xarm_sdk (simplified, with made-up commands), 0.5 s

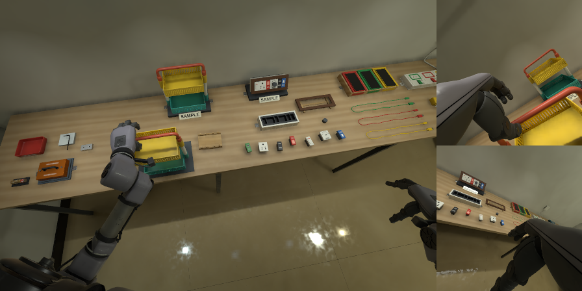R 481 -484 324, 0 0 -100, 100 0 0, 96, tips 15 -12 123, 26 105 124, 5 106 125, -16 106 122, -40 102 103. L 403 411 322, 38 26 -89, -74 -50 -46, 50, tips 15 -14 124, 23 -79 126, 5 -80 125, -14 -80 122, -35 -80 109. Base. Head 20 66. Camera 216 20 937, 38 14 -91, 34 -94 0
right.set_servo_cartesian([481.2, -484.4, 323.8, 179.9, -0.1, 90.0])
right.set_gripper_position(850)
right.move_thumb(15.0, -12.1, 123.1)
right.move_index(25.9, 105.4, 124.4)
right.move_middle(5.0, 106.3, 125.3)
right.move_ring(-16.1, 106.2, 121.7)
right.move_little(-39.7, 102.0, 103.2)
left.set_servo_cartesian([403.1, 411.3, 321.5, -152.7, 0.5, -55.8])
left.set_gripper_position(442)
left.move_thumb(14.7, -14.2, 124.1)
left.move_index(23.4, -78.9, 125.7)
left.move_middle(5.0, -79.5, 125.5)
left.move_ring(-13.7, -79.6, 121.7)
left.move_little(-34.9, -79.6, 109.0)
base.move(0.0, 0.0, 0.0)
head.move(20.1, 66.0)

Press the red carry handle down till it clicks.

right.set_servo_cartesian([481.3, -484.4, 323.9, 179.9, -0.1, 90.0])
left.set_servo_cartesian([424.7, 397.9, 300.1, -169.2, 0.1, -61.0])
left.set_gripper_position(443)
left.move_thumb(14.8, -14.2, 124.1)
left.move_index(23.8, -78.9, 125.7)
left.move_ring(-14.1, -79.1, 121.8)
left.move_little(-34.6, -79.6, 109.0)
